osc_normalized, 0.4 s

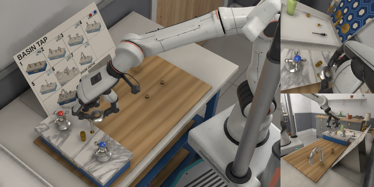R 321 488 177, -1 -3 -100, 38 93 -3, 27, tips 24 33 156, 23 98 157, 9 64 89, -14 61 79, -32 59 72. Camera -523 920 1352, 54 -39 -75, -58 -82 1

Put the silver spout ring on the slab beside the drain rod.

[-0.002, 0.334, -0.161, -0.003, -0.004, -0.150, 0.83, 0.000, 0.000, 0.000, 0.000, 0.000, 0.000, 0.000, 0.000, 0.000, 0.000, 0.000, 0.000, 0.000, 0.000, 0.000]
